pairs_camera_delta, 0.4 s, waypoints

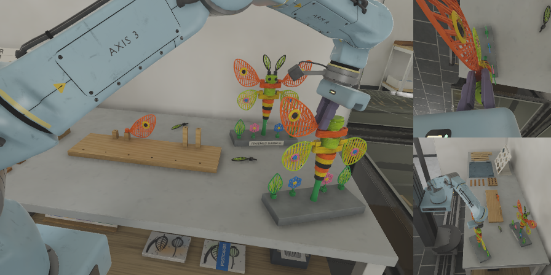R 247 -36 585, -25 89 38, -22 -43 87, 11. Base. Camera 464, 4 -89 -45

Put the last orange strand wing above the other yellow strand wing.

position x=+0 y=+0 z=+1 rotation rx=+0.0 ry=+0.0 rz=-0.1 grip=+15 | base forward=+0 left=+0 turn_left=+0.0
